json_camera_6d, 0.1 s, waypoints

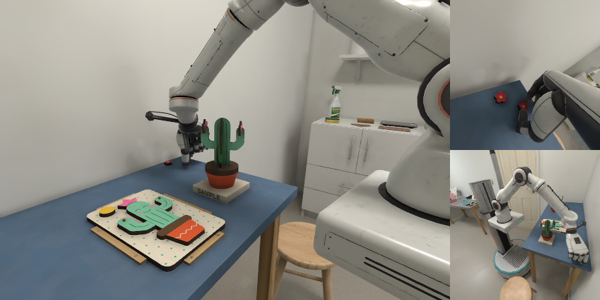R -140 50 937, -1 94 33, 4 -33 94, 8, tips 24 44 154, 25 85 156, 9 62 97, -14 57 87, -30 57 78. Base. Camera 319, 2 -96 -28
{"arm": {"position": [-0.140, 0.050, 0.937], "rotation": [-0.999, -0.027, 0.038, 0.045, -0.329, 0.943], "gripper": 0.008, "thumb": [0.024, 0.044, 0.154], "index": [0.025, 0.085, 0.156], "middle": [0.009, 0.062, 0.097], "ring": [-0.014, 0.057, 0.087], "little": [-0.030, 0.057, 0.078]}, "base": [0.000, 0.000, 0.000]}

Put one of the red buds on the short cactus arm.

{"arm": {"position": [-0.143, 0.039, 0.929], "rotation": [-0.999, -0.032, 0.042, 0.050, -0.330, 0.943], "gripper": 0.005, "thumb": [0.024, 0.047, 0.154], "index": [0.025, 0.082, 0.155], "middle": [0.009, 0.062, 0.095], "ring": [-0.014, 0.058, 0.085], "little": [-0.030, 0.057, 0.077]}, "base": [0.000, 0.000, -0.001]}
